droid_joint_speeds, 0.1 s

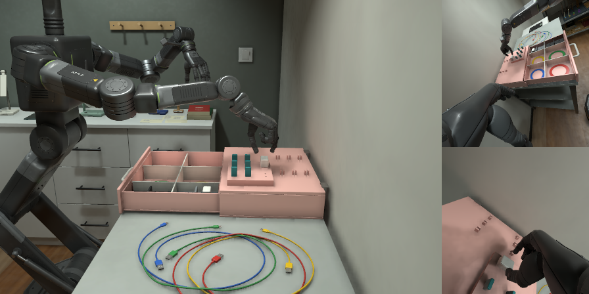R joints 75 23 -60 46 -130 57 -159, 726 -248 959, 6 0 -100, 100 0 6, 20, tips 15 23 125, 15 71 125, 7 44 74, -10 40 66, -22 39 60. L joints 60 49 -32 107 84 -90 -10, 458 215 1085, 0 0 -100, -57 82 0, 96, tips 15 12 123, 21 -106 124, 4 -106 125, -13 -107 122, -28 -104 102. Torso joints 327. Base. Camera 641 -1363 1324, -4 95 -31, 100 4 0

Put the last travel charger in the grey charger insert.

[0.00, 0.00, 0.00, 0.00, 0.00, 0.00, 0.00, 0.79, 0.000, 0.000, 0.000, 0.000, 0.000, 0.000, 0.000, 0.000, 0.000, 0.000, 0.000, 0.000, 0.000, 0.000, 0.000, 0.00, 0.00, 0.00, 0.00, 0.00, 0.00, 0.00, 0.00, 0.000, 0.000, 0.000, 0.000, 0.000, 0.000, 0.000, 0.000, 0.000, 0.000, 0.000, 0.000, 0.000, 0.000, 0.000, 0.000, 0.000, 0.000, 0.00]
